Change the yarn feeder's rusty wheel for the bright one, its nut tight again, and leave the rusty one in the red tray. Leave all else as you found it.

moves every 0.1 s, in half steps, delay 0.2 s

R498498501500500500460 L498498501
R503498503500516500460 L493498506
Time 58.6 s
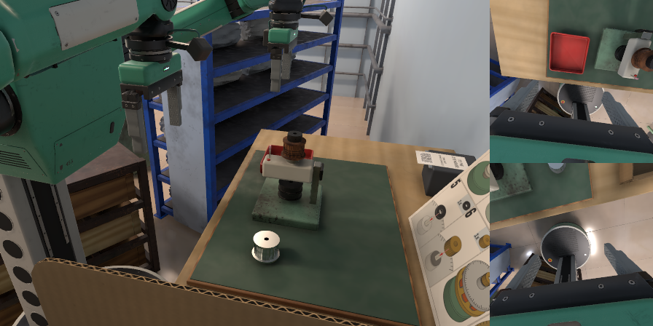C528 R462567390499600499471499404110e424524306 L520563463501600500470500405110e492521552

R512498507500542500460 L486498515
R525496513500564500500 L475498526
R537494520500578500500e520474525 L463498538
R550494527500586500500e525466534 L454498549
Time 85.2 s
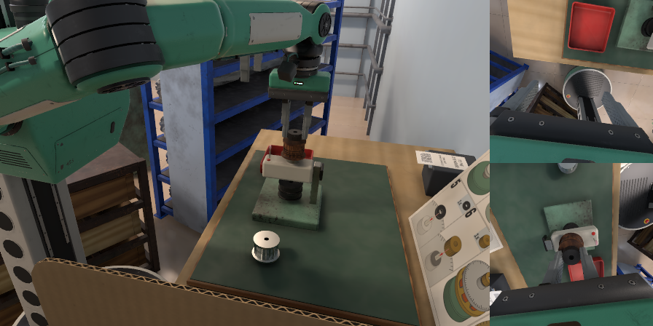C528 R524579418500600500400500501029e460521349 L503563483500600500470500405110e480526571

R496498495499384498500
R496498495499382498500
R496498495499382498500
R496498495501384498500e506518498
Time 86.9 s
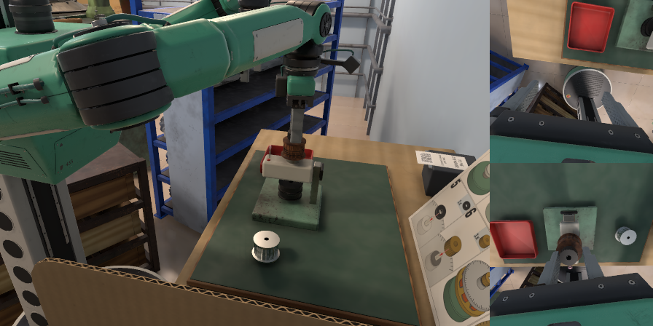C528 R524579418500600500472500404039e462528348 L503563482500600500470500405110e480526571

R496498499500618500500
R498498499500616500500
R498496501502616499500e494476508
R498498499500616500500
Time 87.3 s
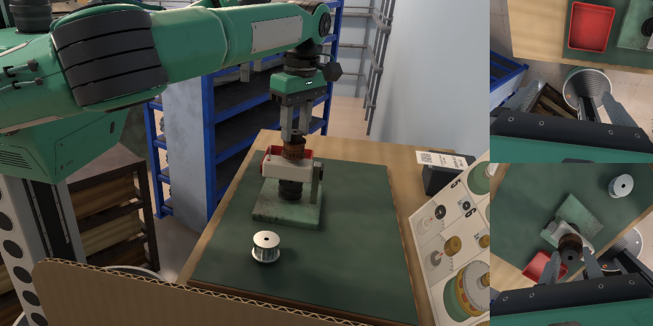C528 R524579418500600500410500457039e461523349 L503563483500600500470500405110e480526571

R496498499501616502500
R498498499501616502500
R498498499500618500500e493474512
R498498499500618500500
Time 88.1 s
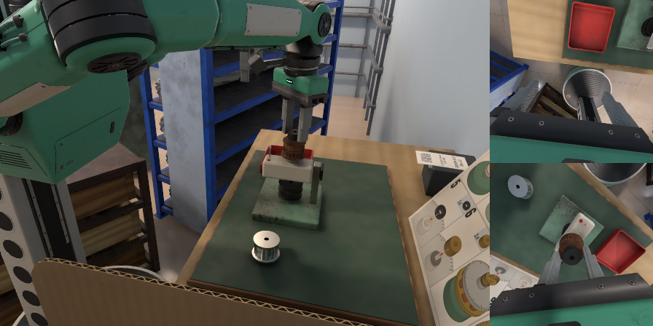C528 R524579418500600500466500594039e458513353 L503563483500600500470500405110e480526571

R496496501500616500500
R498498499501616502500
R498498499501616502500e491472526
R498498499500618500500
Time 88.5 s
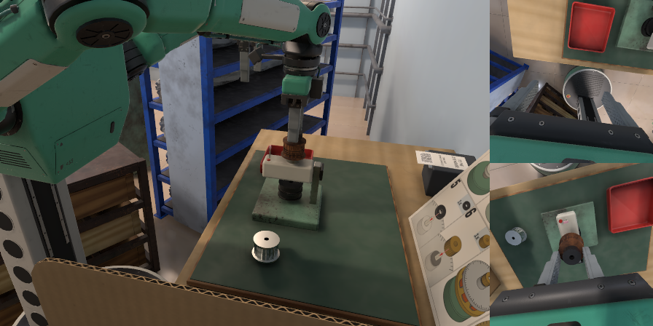C528 R524579418500600500547500588039e455506356 L503563483500600500470500405110e480526571

R496498501500616500500
R496498499500616500500
R498498499501616502500
R498498499501616502500e489472539
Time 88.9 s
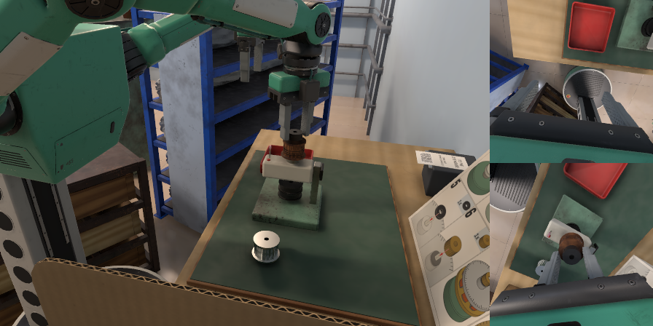C528 R524579418500600500597500525039e452499362 L503563483500600500470500405110e480526571

R498498501501608502500
R496496501500570500500
R496498499500528500500
hold
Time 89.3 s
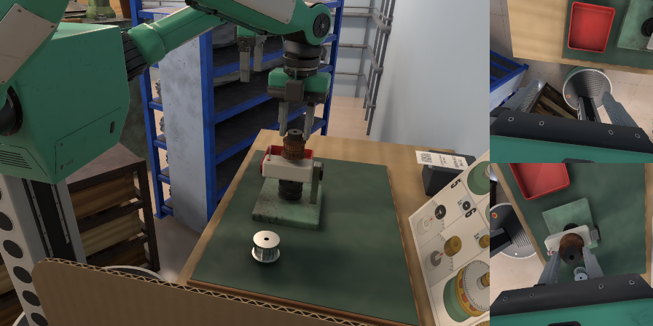C528 R524579418500600500586500449039e450493369 L503563483500600500470500405110e480526571

hold
R498498499500492500461
R498498499500480500500
R498498499499444498500
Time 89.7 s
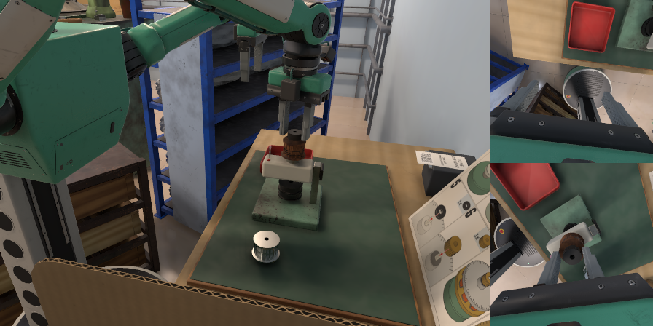C528 R524579418500600500583500445039e450493369 L503563483500600500470500405110e480526571

R496498499499406498500
R496496499500386500500
R496496499502382499500
R496496499501382498500
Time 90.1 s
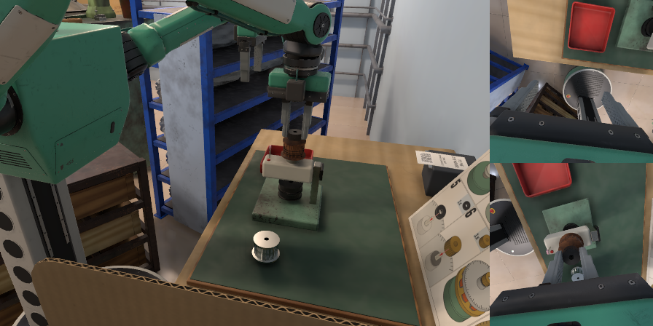C528 R524579418500600499599500489028e452498364 L503563483500600500470500405110e480526571

R498496499501384498500
R497496497501384498500e516534478
R497496497501384498500
R497496497501384498500
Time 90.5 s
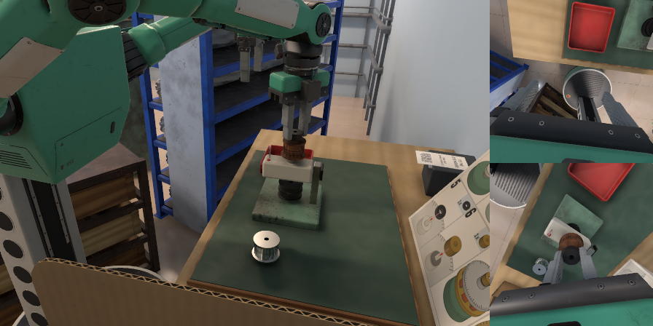C528 R524579418500600500575501566028e455505358 L503563483500600500470500405110e480526571

R497496497501382498500
R497496497501382498500
R497496497501384498500e511530486
R497496497502384499500
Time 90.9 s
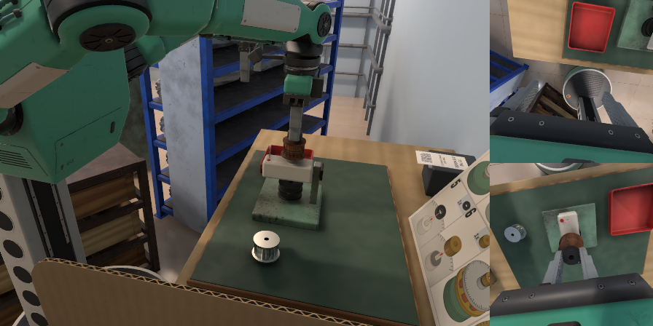C528 R524579418500600499500501600028e457512353 L503563483500600500470500405110e480526571

R499496496502382499500
R499496496501382498500
R499496496501384498500e510526493
R499496496502384499500
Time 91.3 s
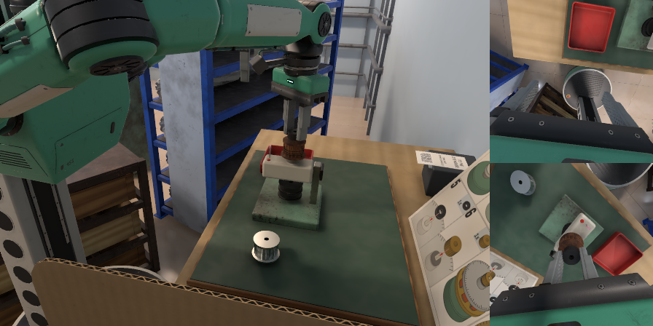C528 R524579418500600500426500567028e459518351 L503563483500600500470500405110e480526571

R498494494499384498500
R498494494499384498500
R498494494499384498500
R498492494501382498500e506518498
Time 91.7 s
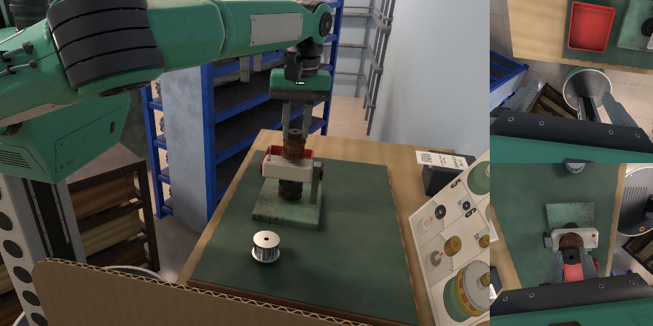C528 R524579419500600500400500490028e461523349 L503563483500600500470500405110e480526571

R498492494501382498500
R498492494501384498500
R498492494501384498500
R498490494501384498500
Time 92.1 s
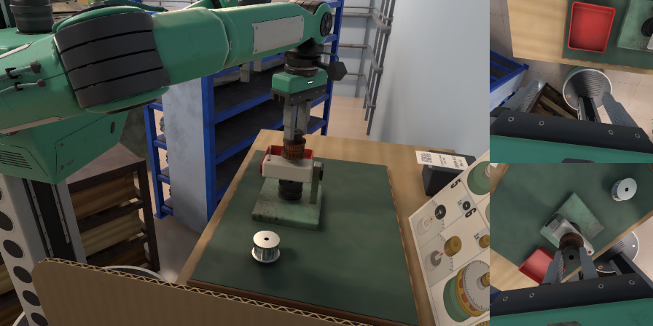C528 R524578419499600500441499419028e462527348 L503563483500600500470500405110e480526571

R498490494501390498500
R498490494501430498500e502504501
R498490494501472498500
hold
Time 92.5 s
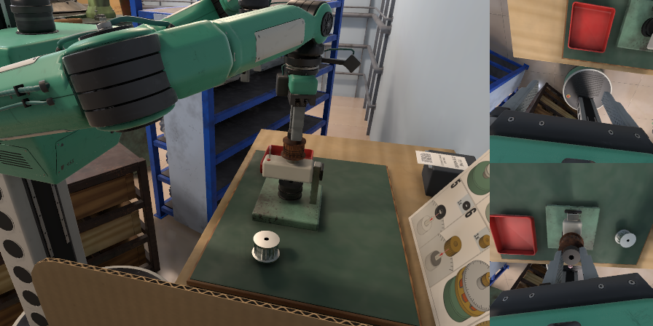C528 R524578419499600500515500401028e463531348 L503563483500600500470500405110e480526571

hold
R498488494 L498498499500500500460
R498476494
R494464493
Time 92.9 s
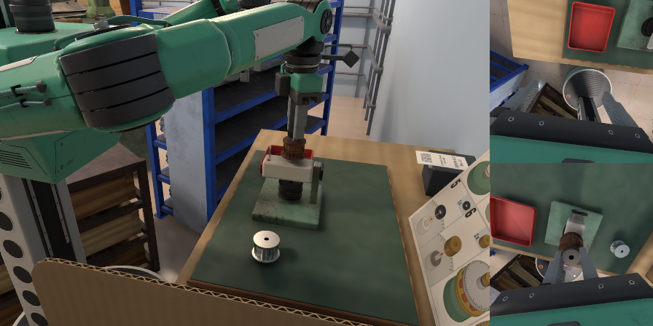C528 R524577419500600501521501402028e463530347 L503563483500600500470500405110e480526571

R487462491
R474462476
R460468458 L499498496
R443480436 L501498483
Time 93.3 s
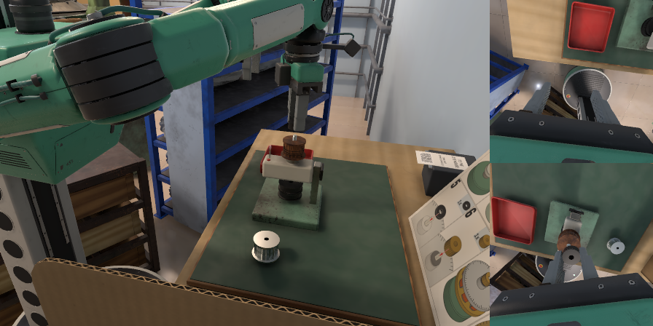C528 R523571417500600500520500402028e461526346 L503563483500600500470500405070e480526571

R430490421 L507502467
R424496414e442500413 L513504446
R422498413 L520508429
R422498413 L526510413
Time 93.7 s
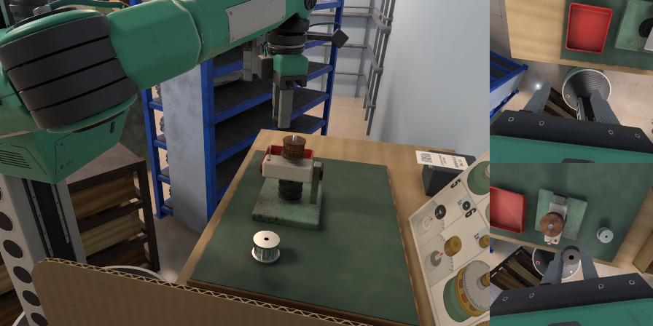C528 R511567403500600500520500402028e450526329 L504563479500600500470500405070e484524566

R422500413 L531512401e550478408
R422500413498500501500 L533512394e547478400
R422500413 L530512393
R420500413e411514433 L530512393
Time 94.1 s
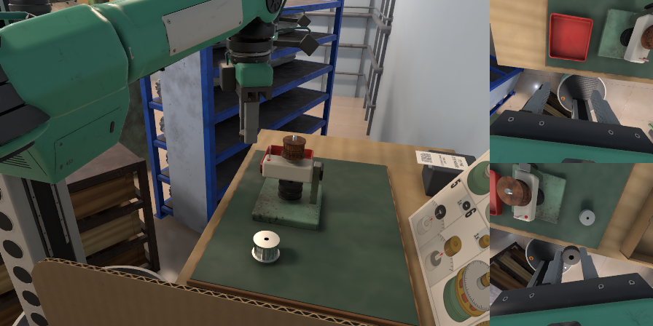C528 R496567386500600500520500402028e435528312 L510566460500600500470500405070e494520549

R422500413e406518436 L532514392
R422500415e403522441 L533514396
R422498415e403526448 L531516401
R423498417e401526455 L527514415
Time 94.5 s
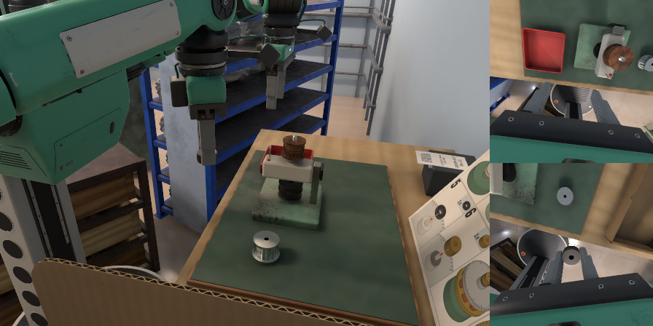C528 R480567367500600500520500402028e415531298 L517569438500600500470500405070e501519527

R426498420 L520510429
R436500432 L515506452
R446498445 L510504472
R462498463 L505502490
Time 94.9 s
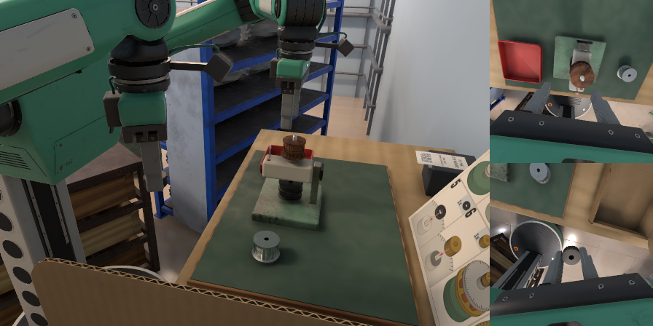C528 R465568350500600500520500402028e394537290 L523572420500600500470500405070e504520511

R477498478
R489498491
R495498497
hold
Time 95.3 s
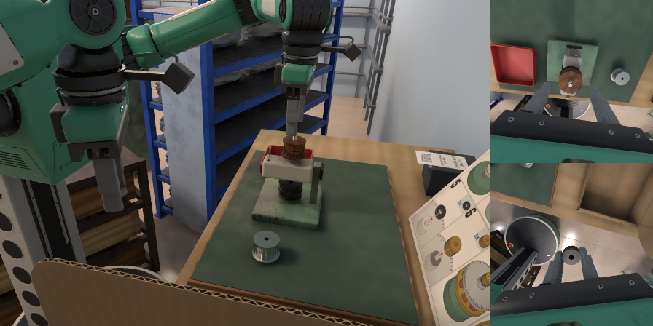C528 R458568342500600500520500402028e387540288 L524572418500600500470500405070e504520509

hold
hold
L499498502
R500498506 L499498504
R500498508 L502498506
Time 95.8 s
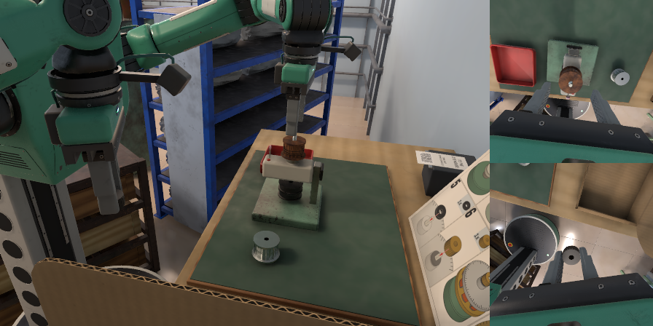C528 R458568342500600500520500402028e387540288 L524572418500600500470500405070e504520509

hold
hold
hold
L496512501
